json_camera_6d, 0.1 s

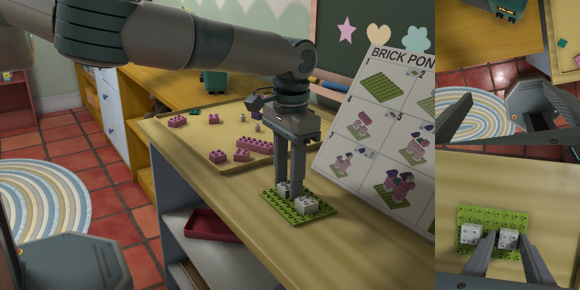R 142 84 823, 5 91 41, -40 -35 84, 43. L -246 -458 1359, 4 91 41, 41 36 -84, 128. Base. Camera 442, -5 -91 -41
{"right": {"position": [0.142, 0.084, 0.823], "rotation": [-0.914, 0.203, -0.351, -0.403, -0.354, 0.844], "gripper": 0.043}, "left": {"position": [-0.246, -0.458, 1.359], "rotation": [0.911, -0.202, 0.360, 0.411, 0.356, -0.839], "gripper": 0.128}, "base": [0.000, 0.000, 0.000]}

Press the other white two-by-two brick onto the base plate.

{"right": {"position": [0.142, 0.082, 0.823], "rotation": [-0.914, 0.206, -0.350, -0.403, -0.354, 0.844], "gripper": 0.043}, "left": {"position": [-0.247, -0.458, 1.358], "rotation": [0.911, -0.202, 0.360, 0.411, 0.355, -0.840], "gripper": 0.128}, "base": [0.000, 0.000, 0.000]}
